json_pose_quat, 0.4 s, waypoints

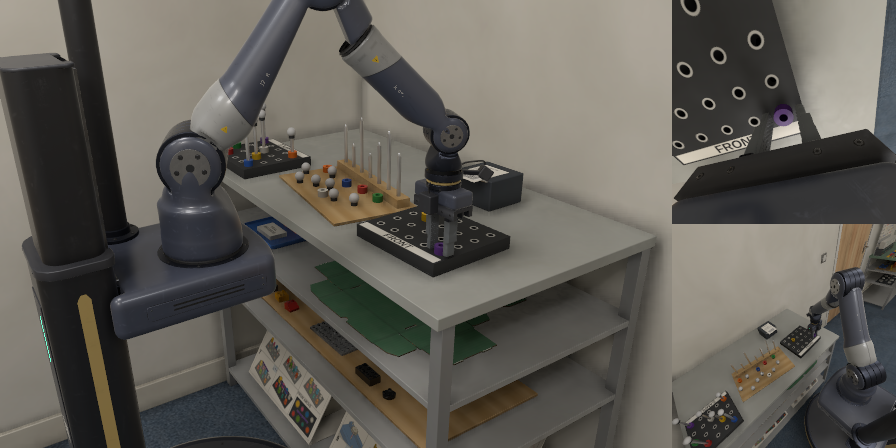R 459 -196 44, 0 0 -100, 0 -100 0, 35. Base. Camera -286 -1011 556, 49 78 -39, 84 -54 -2
{"arm": {"position": [0.459, -0.196, 0.044], "rotation": [0.002, 1.000, 0.001, -0.001], "gripper": 0.035}, "base": [0.000, 0.000, 0.000]}

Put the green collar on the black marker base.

{"arm": {"position": [0.470, -0.156, 0.095], "rotation": [0.002, 1.000, 0.002, -0.003]}, "base": [0.000, 0.000, -0.001]}
